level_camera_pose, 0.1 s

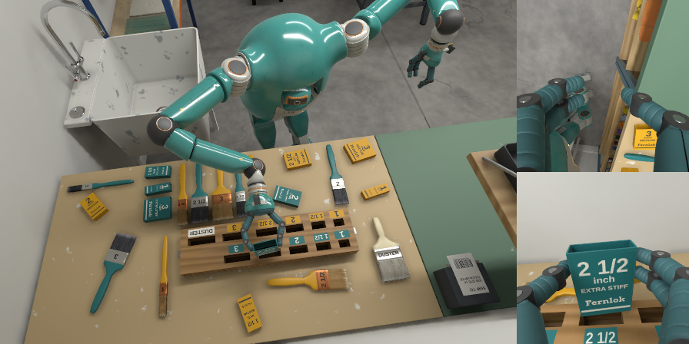R -21 850 219, 13 16 -98, -99 3 -13, 66, tips 0 -42 145, 12 41 146, -12 41 146. L 562 833 835, 1 100 1, 22 1 -98, 41, tips 0 29 146, 12 -29 147, -12 -29 147. Base. Camera 1010, -4 88 47, 100 5 0
R495712305513516402401503487066t500500500i500500500m500500500 L641708459501600501522501402041t500500500i500500500m500500500 B500500500

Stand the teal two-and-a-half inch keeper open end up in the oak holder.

R498716304504518402400503496052t500506499i500497500m500495500 L641708459501600501522501402042
